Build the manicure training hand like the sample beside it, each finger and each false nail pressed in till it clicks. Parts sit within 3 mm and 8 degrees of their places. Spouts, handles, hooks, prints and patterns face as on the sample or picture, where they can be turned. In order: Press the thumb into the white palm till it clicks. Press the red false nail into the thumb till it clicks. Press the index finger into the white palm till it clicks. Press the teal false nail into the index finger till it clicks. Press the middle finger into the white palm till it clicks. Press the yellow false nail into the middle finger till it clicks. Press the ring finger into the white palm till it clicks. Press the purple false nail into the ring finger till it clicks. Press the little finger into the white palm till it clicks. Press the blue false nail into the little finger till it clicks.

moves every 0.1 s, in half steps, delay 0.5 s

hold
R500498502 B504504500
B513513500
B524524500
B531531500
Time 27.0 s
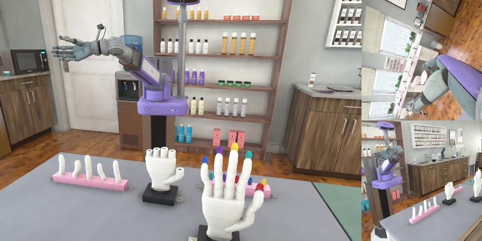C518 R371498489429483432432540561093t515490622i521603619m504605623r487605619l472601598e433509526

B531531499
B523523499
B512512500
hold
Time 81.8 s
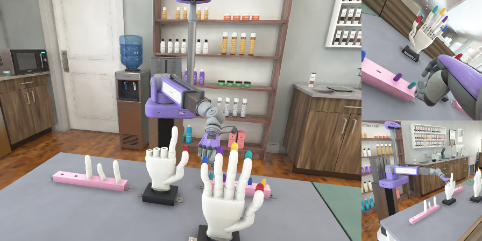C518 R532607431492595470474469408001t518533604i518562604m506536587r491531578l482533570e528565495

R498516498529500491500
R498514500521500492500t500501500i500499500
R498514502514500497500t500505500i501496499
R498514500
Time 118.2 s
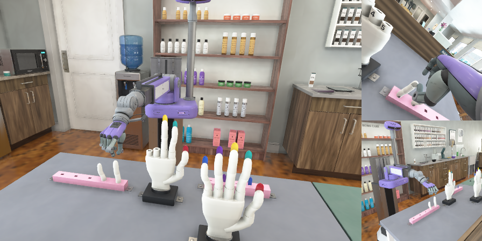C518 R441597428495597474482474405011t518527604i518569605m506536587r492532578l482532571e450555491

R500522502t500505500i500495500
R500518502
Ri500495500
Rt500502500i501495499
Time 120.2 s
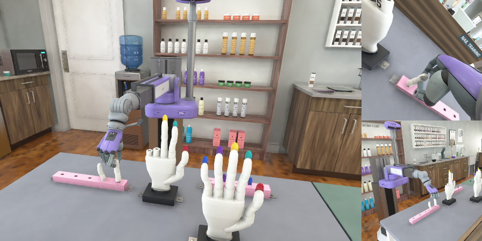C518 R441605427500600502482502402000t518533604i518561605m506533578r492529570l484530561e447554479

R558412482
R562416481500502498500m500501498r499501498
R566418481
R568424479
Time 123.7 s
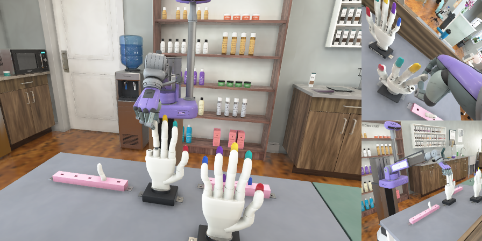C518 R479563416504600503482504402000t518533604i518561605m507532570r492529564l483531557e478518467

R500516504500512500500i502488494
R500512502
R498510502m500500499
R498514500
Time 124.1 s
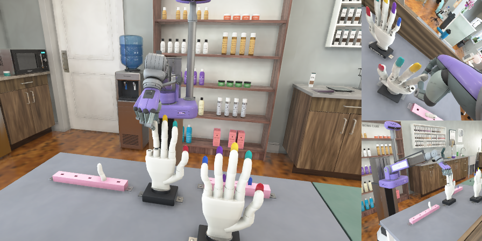C518 R479564416504600503480504402000t518533604i518561604m507532570r492529564l483531557e478518467

R498514502
R498516502
hold
Rt500509496i502487494
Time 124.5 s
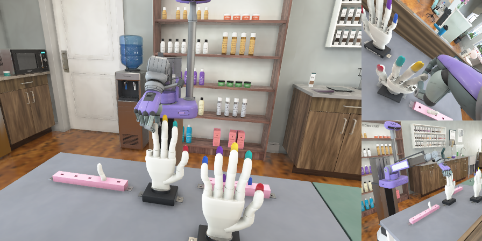C518 R479566416504600503475504403000t518534603i518561604m507532570r492529564l483531557e479520467

hold
hold
R500508502
R500502502
R498498502
R498494502
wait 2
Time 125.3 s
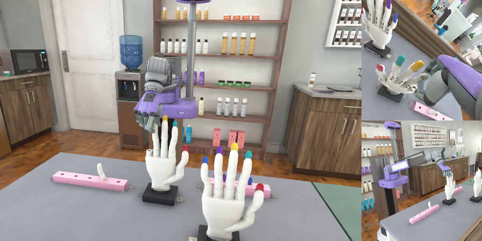C518 R479566416504600503475504403000t518534603i518562604m507532570r492529564l483531557e479521467

R498494504
R498492504
hold
hold
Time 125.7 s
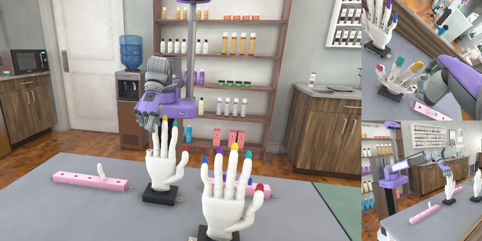C518 R479566416504600503475504403000t518534604i518561604m507532570r492529564l483531557e479520467

R500496504t501508496i502491495r500500499
Rt500503498i501497498
Rt500499500i500501500r499500500l499500500
Rr499500500l500500499
R498498502t500498500r500500499l501500500
Ri500500499r501500500l501500500
Rt500497500i499502500
R498494502t500494500i499506500m500501505r500500503l500500502
R498480502i499506500m500501510l500500508
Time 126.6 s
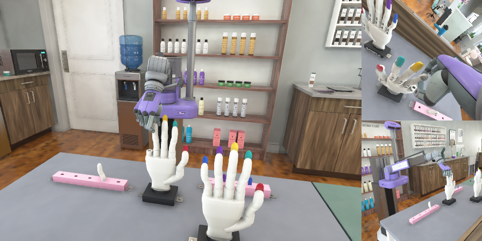C518 R479565416504600503475504403000t518534604i518563605m507532570r492529564l483531556e480520467

R500462502i500503500m500502511r499501509l500499508
R504438504496500500500m500502511l500500506
R511422505494500503500t499500500i500499500m500503507
R523424510492502503500m500501503r500501503l500501502
R537446512492502503500t500503500i500498500m500502503r500502504l500502507
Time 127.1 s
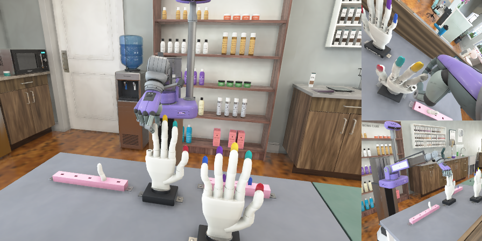C518 R479565416504600503475504403005t518529604i518566605m507533570r492529565l483531556e479520467

R558476516490500503500t500505499i500495499
R574502518488500503500
R587530521484500506500t500503500i501495500
R591552523483500506500i500497500
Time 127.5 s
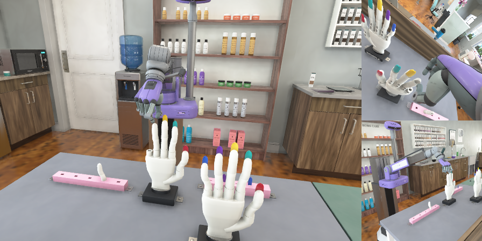C518 R480554416503600501475502403011t518526604i518569605m507535584r492530574l482531564e481511468

R587564523481502506500t500502500
R585572521481502506500t500499499i500499499
R578574520483500506500t501501499i501496498m500499499r500499498l500500499
R576578520483500506500t500501500i500500499m499500500r500499500l500500501
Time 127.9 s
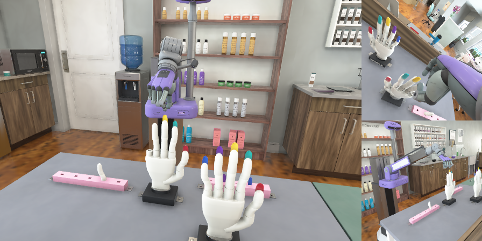C518 R491548418501600494474495404006t517530604i518565605m507537587r492532578l482532570e491507473

R572580519484502504500t500501500i500499500r500500499l500500501
R572582519486502503500t500501501i500502501
R568584517490500503500i500501501
R566588517494500503500
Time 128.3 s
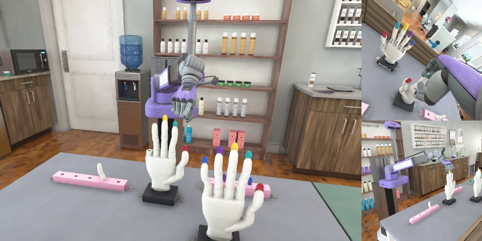C518 R509560422496598481474481405003t517532604i518563605m507537587r492532578l482532570e508522482

R562588516
R558584516
R550576513
R537564510
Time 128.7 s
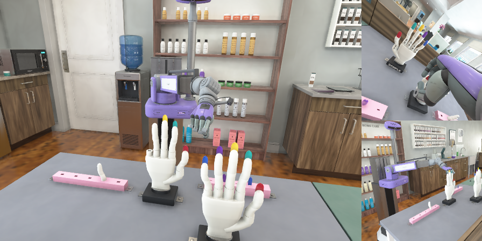C518 R525577425492595471474470408001t518533604i519561604m506537587r492532578l482532571e523540490

R521546506
R509530505
R502512504
R500502502
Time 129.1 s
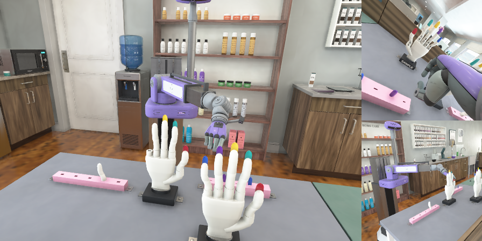C518 R538595428490594468474467409001t518533604i519562605m506537587r492532578l482532571e534556493

hold
hold
R498498500
R496502496506500497500
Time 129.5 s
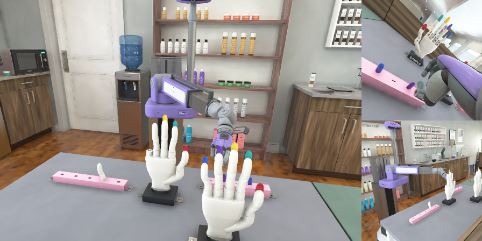C518 R544606430490594468474467409001t518533604i519562605m506537587r492532578l482532571e539565493

R495506492512500495500
R495510488521500494500
R495514488531500491500
R495516490535500490500
R497514494535500490500
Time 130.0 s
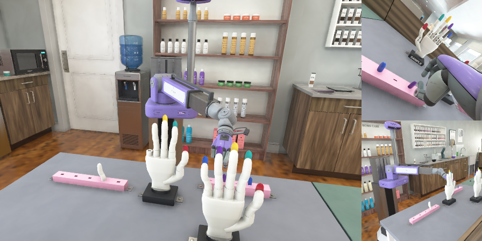C518 R544607430491594468474467409001t518533604i519562605m506537587r492532578l482532571e540566493

R498514498531500491500
R498514500523500492500t500502500i500498500
R498514500514500495500t499505500i500495499
R496514500t500505500
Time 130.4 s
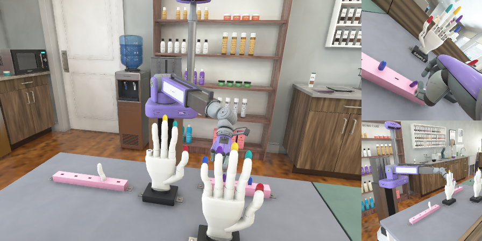C518 R543610428496599485473485405001t518533604i519562605m506537587r492532578l482532571e537562484

R496510500502500500500i501495499
Ri501495499
Rt500501500i501495499
Rt499502500
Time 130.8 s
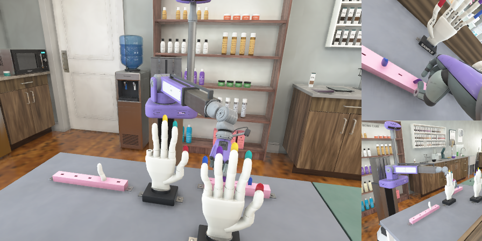C518 R544613428501600503472504404000t518534604i519562605m506537587r492532578l482532571e536560477

Rt500506495i501493495m500499498r500499498l501500499
Rt502514489i503487489m501498496r500499496l501499497
Rt504520483i505482483m501498496l502499496
Rt503519486i504484486m500498496r500499496l502499496
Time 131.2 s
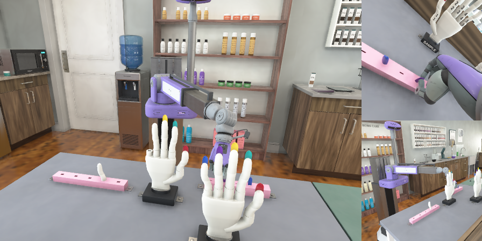C518 R543615428502600506472507404000t518539605i519556604m506537587r492532578l482532571e536562475

Rt503521485i504483485m500498496r500499496l502500496
R498490502m500499496r500499496l501499496
R498478502i504482485m500499496r500499496l501499496
R492458501m500499496r500499496l501499496
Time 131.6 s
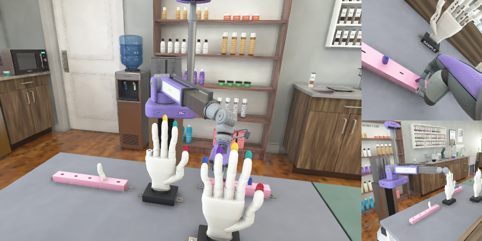C518 R543615428502600506472507404000t517540603i520553602m506536585r492531577l482532569e536562475

R482432498m500499496r500499496
R467412495m500499496r500499496l501500498
R455400495m500499496r500499496
R445398494
